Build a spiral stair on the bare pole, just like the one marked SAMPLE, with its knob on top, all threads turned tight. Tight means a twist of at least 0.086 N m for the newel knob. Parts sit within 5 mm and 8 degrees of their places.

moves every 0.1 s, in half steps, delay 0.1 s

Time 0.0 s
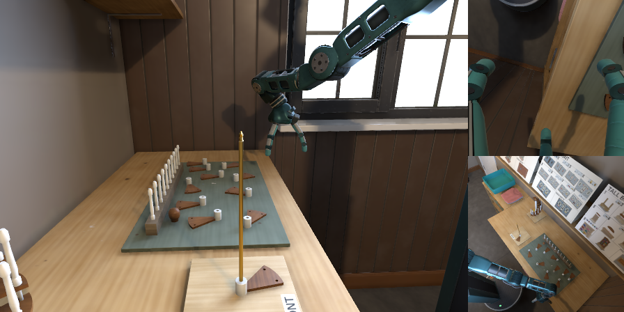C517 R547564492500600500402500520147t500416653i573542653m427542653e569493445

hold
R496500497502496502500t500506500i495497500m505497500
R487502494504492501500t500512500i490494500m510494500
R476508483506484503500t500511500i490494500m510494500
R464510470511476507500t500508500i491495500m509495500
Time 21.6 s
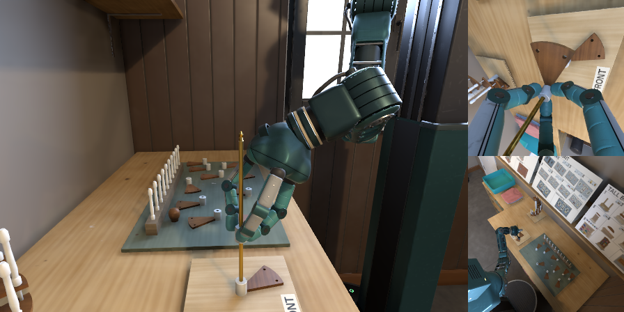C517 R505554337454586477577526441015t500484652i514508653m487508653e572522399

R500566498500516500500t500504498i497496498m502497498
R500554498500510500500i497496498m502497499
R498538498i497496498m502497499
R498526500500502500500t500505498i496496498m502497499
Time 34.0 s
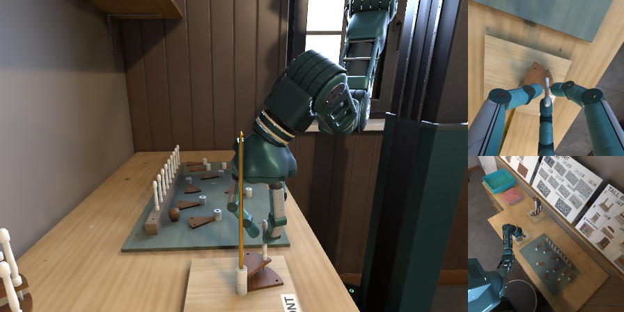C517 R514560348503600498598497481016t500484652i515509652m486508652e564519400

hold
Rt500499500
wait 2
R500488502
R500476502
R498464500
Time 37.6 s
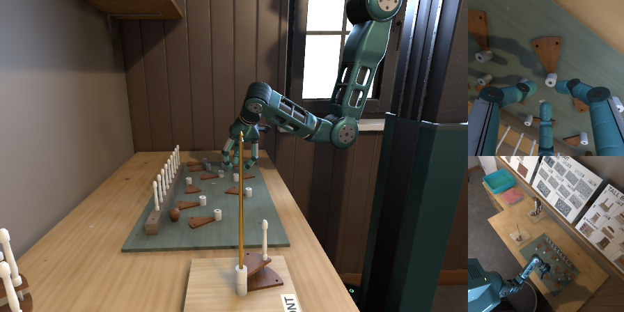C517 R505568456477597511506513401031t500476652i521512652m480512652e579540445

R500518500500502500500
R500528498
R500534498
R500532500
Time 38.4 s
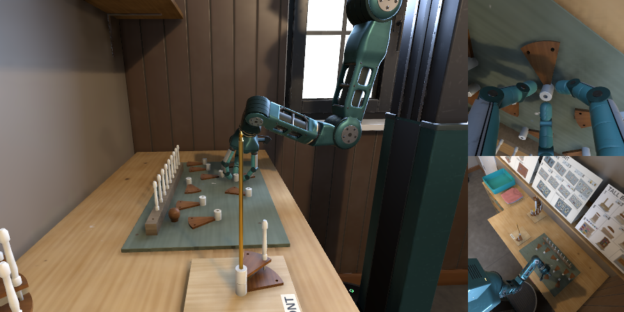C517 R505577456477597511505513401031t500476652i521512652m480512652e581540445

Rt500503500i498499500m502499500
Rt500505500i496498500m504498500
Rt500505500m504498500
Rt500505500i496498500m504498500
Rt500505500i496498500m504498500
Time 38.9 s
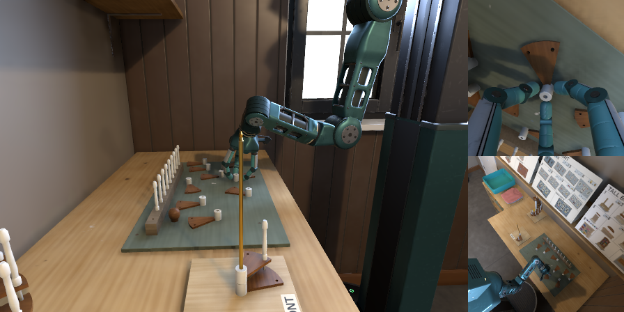C517 R505577456477597511505513401023t500481652i518510652m482510652e581540445

Rt500505500i496498500m504498500
Rt500505500i496498500m504497500
Rt500501500i499500500m501500500
Rt500504498i494497497m506497497
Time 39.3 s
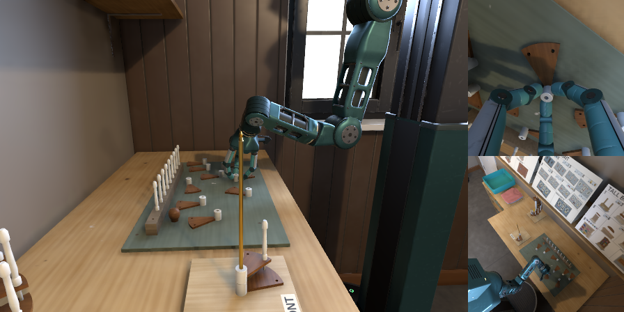C517 R505577456477597511505513401015t500486653i515509653m486508653e581540445

Rt500508496i489494494m511494494
Rt500511494i486492492m514492492
hold
Rt500509495
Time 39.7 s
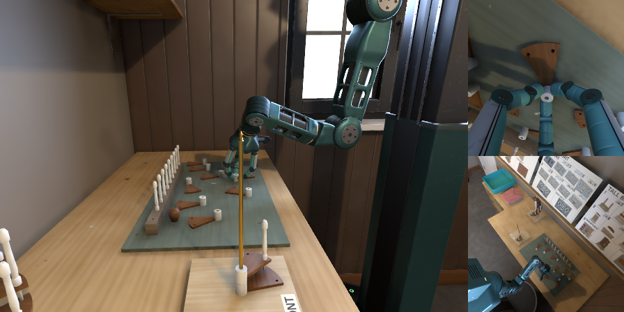C517 R505577456477597511505513401012t500487652i514508652m487507652e581540445

hold
hold
R500488500
R500476500
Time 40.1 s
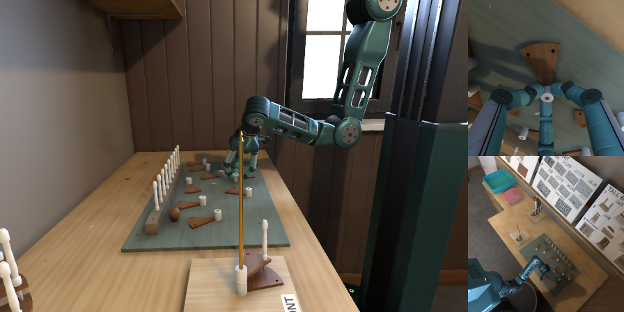C517 R505577456477597511505513401012t500488652i514508652m487507652e581540445

R501470496
R501468492500496502500
R503462477499490504500
R503458463495482507500
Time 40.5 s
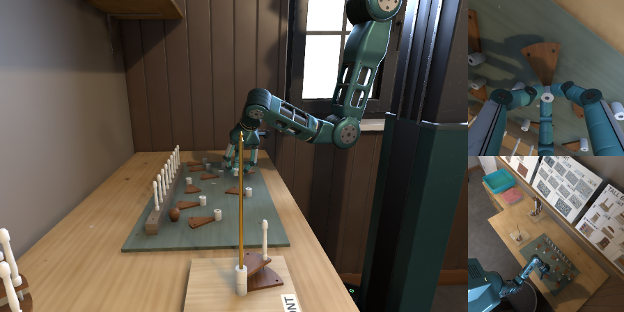C517 R505571455476596511506513401012t500488652i514508652m487507652e580540445

R501450443493474509500
R497442428493466511500
R491438414493460511500
R488436405495458509500
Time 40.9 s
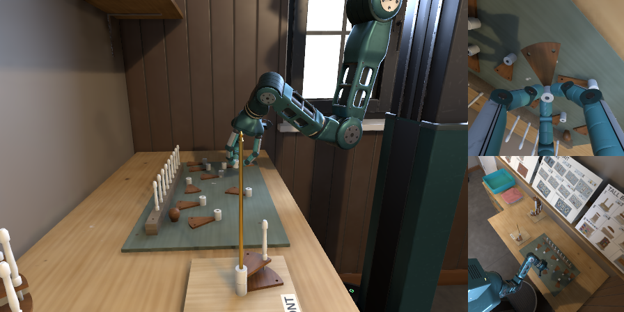C517 R505560444469595502523510403012t500488652i514508652m487507652e581540443

R483438397495456509500
R482442393495456507500
R482444391497458504500
R484446389499458504500
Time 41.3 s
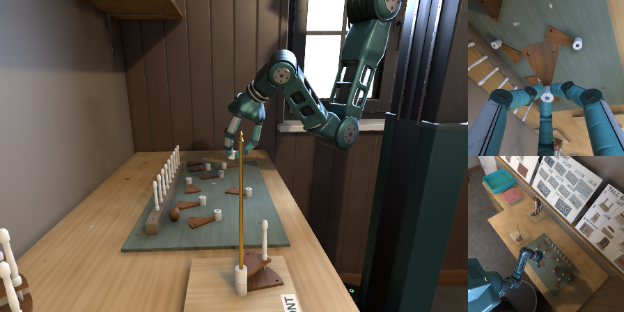C517 R502548425464593490549510413012t500488652i514508652m487507652e575538437

R485448385500460502500
R485448383502462502500
R489448382504462501500
R493448382504462499500
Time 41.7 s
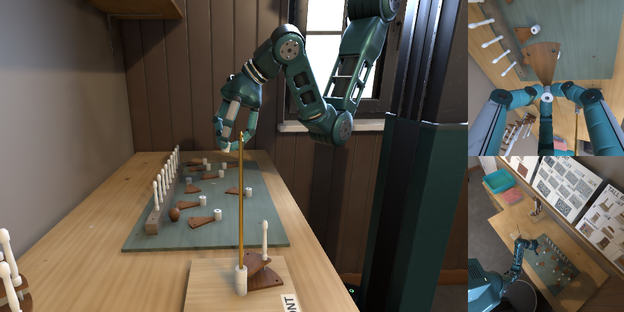C517 R498535397467592479575512434012t500488652i514508652m487507652e565532425

R497448383506464497500
R501446383506466497500t500508496i486492492m513494493
R507444382508466497500m513494493
R511444384509466495500m513494493
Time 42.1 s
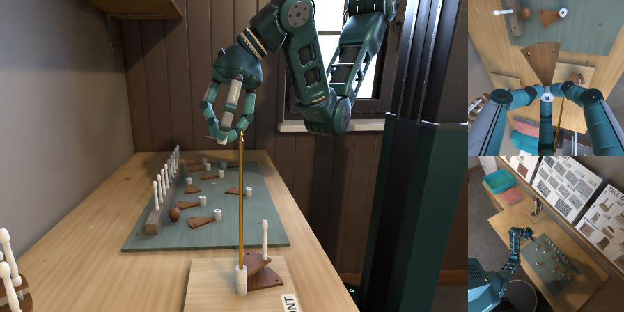C517 R497524371475594476590513457012t500488652i514508652m488507652e557522409

R518446389511468494500m513494493
R521452398513470494500m513494493
R521462417513474494500m513494493
R520472435511480494500m513494493
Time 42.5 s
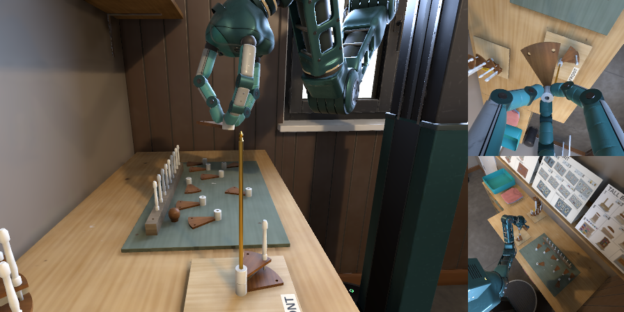C517 R501513347485597480598512481012t500488652i514508652m488507652e554506392

R515490458507488495500m513494493
R509502477504492498500m513495493
R503506490m513495493
Rm513495493
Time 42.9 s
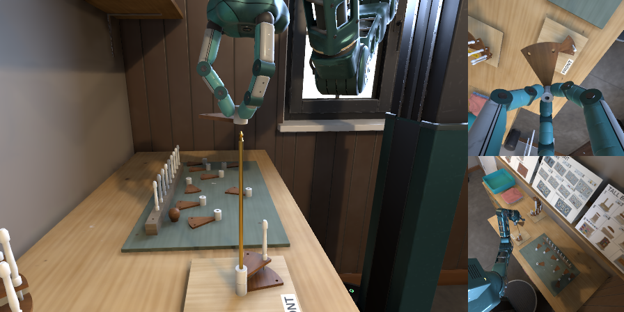C517 R504510337490599486599509493012t500487652i514508652m488507652e554498385

Rm513495493
Rt500505498i490494495m509497496
Rt500504498i491495495m508498496
R500502500501500496500t500503499i492496496m506499498
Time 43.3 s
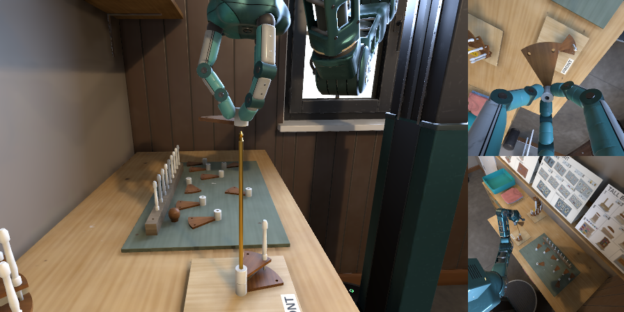C517 R504510337490598486599509493012t500487652i514508652m487507652e555498385

R498506500505500493500i493496497m505499498
R498510500505500495500t500502499i494496497m505499498
R498514500504500498500i495497497m504499498
R500518500m504499498
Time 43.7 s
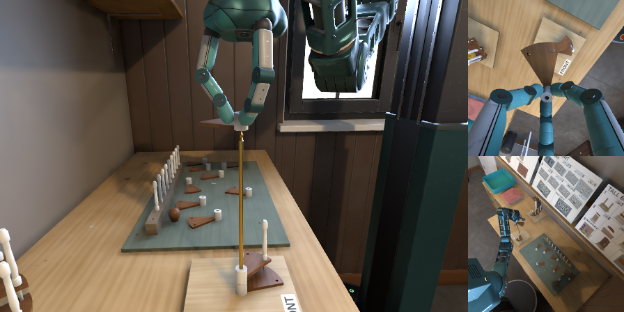C517 R504512337493599489600506494013t500486652i514508652m487508652e554497385

R500518500m504499499
R500512500i494496497m504499499
Rm504499499
Rm504499498
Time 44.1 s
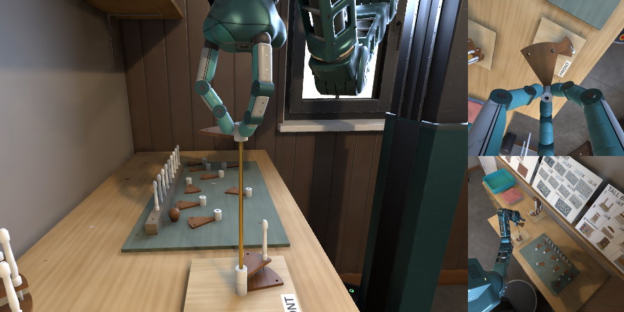C517 R504515337494599489600506494013t500486652i514508652m486508652e554498386

Rm505499498
R500502500m505499498
R500512502498502500500m504499498
R502524502494502503500m505499498
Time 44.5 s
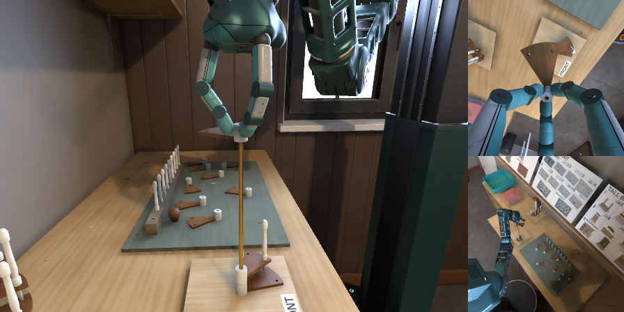C517 R504515337493599489600506493013t500486652i514508652m487508652e554498386

R502536502487506510500m505499498
R502542504480510515500m505499498
R502546504476514519500m505499498
R504544503476516519500m505499498
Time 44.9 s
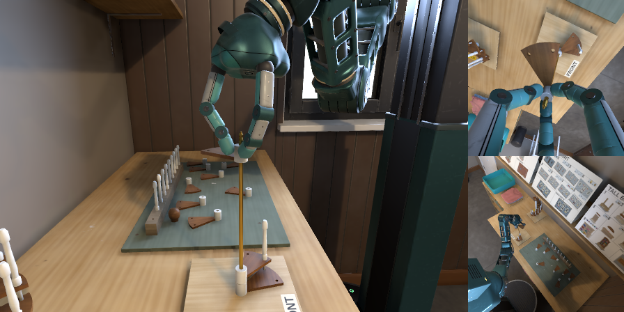C517 R504523337485597479598512487013t500486652i514508652m487508652e558507390

R504542503476518519500i494496497m505499498
R502542502478520519500i496497498m504499499
R502540500484520516500i495497498m505498498
R502538500490520513500m506498497
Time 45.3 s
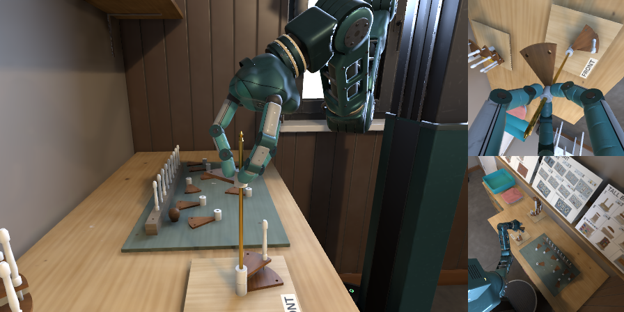C517 R505532337468589467593523471014t500486652i514508651m486508653e566520399

R502542498495522509500m507498497
R499548496498526502500m507497497
R499552496500528500500i496497498m506497497
R499554496500530500500i495497498m507497497
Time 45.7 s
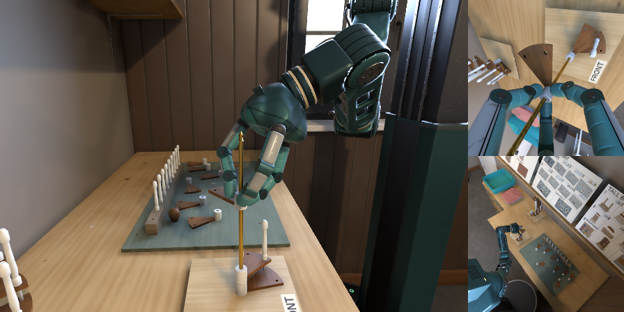C517 R505541338458586470585526454015t500486652i514508652m485509653e571523401

R499558496500530500500m507497497
R499558496500528500500m507497497
R500562498500526500500m507497497
R500562498500520500500
